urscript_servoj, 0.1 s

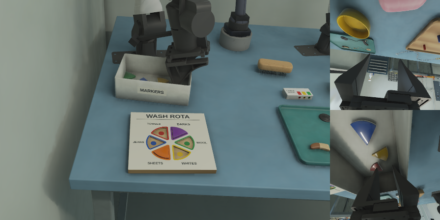R joints 17 -23 144 50 76 -52, 220 -245 24, 8 27 -96, -94 34 2, 38. L joints -11 -31 133 41 74 -21, 310 318 121, 62 -15 -77, 25 97 1, 75. Camera 897 -433 484, -76 18 -63, 19 98 7
servoj([0.2951, -0.4068, 2.5197, 0.8688, 1.3328, -0.9028]) # right
rq_move(126) # right
servoj([-0.1953, -0.5431, 2.3230, 0.7153, 1.2962, -0.3620]) # left
rq_move(0) # left

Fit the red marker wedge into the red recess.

servoj([0.3063, -0.4184, 2.5285, 0.8604, 1.3625, -0.8964]) # right
